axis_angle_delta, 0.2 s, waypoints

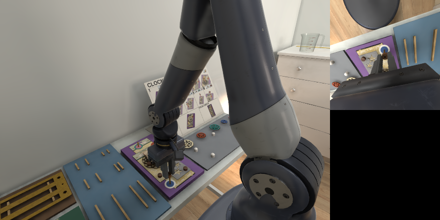R 350 38 72, 0 0 -100, -1 100 0, 17. Base. Camera -15 310 537, 71 -54 -46, -63 -77 -7

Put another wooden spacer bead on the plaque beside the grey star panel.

position: -0.1 -0.1 -1.0; rotation: -0.57 0.81 -0.11 0.6; gripper: 0.0
base: 0.0 0.0 0.0
